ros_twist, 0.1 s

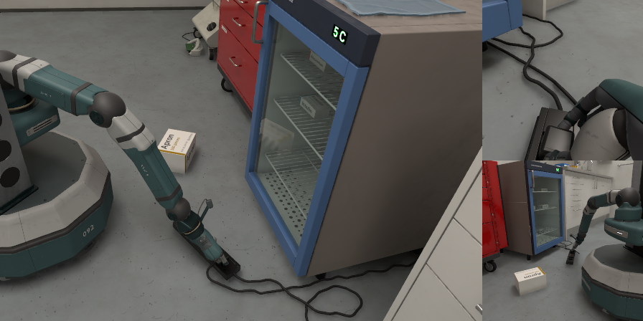R 162 -686 62, 50 -17 -85, -56 -81 -16, 13, tips 12 31 124, 15 73 124, 6 45 63. Camera -607 -1025 1103, 74 30 -61, 43 -90 9

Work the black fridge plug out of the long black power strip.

twist: {linear: {x: 0.002, y: 0.002, z: 0.007}, angular: {x: 0.65, y: -0.01, z: -0.17}}
gripper: {position: 0.000}
thumb: {thumb_x: 0.009, thumb_y: 0.004, thumb_z: -0.005}
index: {index_x: 0.000, index_y: 0.000, index_z: 0.000}
middle: {middle_x: 0.000, middle_y: 0.000, middle_z: 0.000}
